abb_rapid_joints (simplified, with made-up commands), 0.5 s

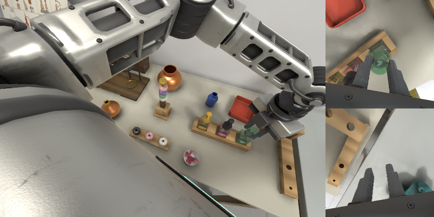R joints 78 46 -78 75 -99 90 -31, 530 -300 144, 0 0 -100, 86 -51 0, 23. L joints 93 -5 -110 78 -83 71 44, 409 -86 100, 0 0 -100, -59 -81 0, 28. Torso joints 392. Base. Head 37 57. Camera 96 42 502, 43 33 -84, 60 -80 0
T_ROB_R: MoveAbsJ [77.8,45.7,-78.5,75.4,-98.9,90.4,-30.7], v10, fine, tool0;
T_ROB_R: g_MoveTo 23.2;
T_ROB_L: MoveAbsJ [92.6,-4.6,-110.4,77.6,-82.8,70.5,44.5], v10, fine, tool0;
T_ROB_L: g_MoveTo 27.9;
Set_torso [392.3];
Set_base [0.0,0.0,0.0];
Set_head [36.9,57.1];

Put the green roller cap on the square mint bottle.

T_ROB_L: MoveAbsJ [90.9,-4.1,-108.7,77.6,-85.0,71.9,-8.0], v20, fine, tool0;
T_ROB_L: g_MoveTo 22.9;
Set_base [0.2,0.0,0.0];
